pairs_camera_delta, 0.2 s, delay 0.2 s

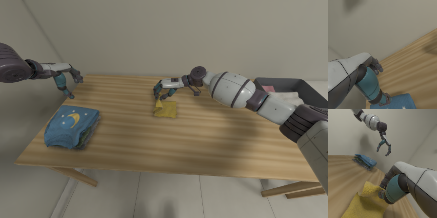R -27 -71 740, -50 55 66, -86 -35 -37, 4, tips 21 47 152, 27 71 155, 5 70 156. L -430 -104 597, 0 55 84, 2 84 -55, 80, tips 21 -8 153, 30 -108 154, 6 -108 154. Base. Head 0 49. Camera 1395, 0 -66 -75

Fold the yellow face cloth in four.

R: position x=+19 y=+12 z=+13 rotation rx=+0.0 ry=-3.4 rz=+3.0 grip=-4 thumb thumb_x=+4 thumb_y=+24 thumb_z=-9 index index_x=+2 index_y=-21 index_z=-8 middle middle_x=+1 middle_y=-12 middle_z=-6 | L: position x=+0 y=+0 z=+0 grip=-1 thumb thumb_x=+0 thumb_y=-1 thumb_z=+0 | base forward=+0 left=+0 turn_left=+0.0
